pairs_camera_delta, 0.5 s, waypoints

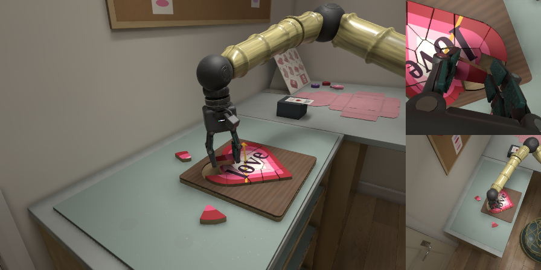R 60 58 695, 14 90 41, -98 17 -5, 52. Camera 417, -4 -92 -40

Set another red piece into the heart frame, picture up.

position x=-35 y=+17 z=-11 rotation rx=-1.1 ry=-7.6 rz=-4.0 grip=-10
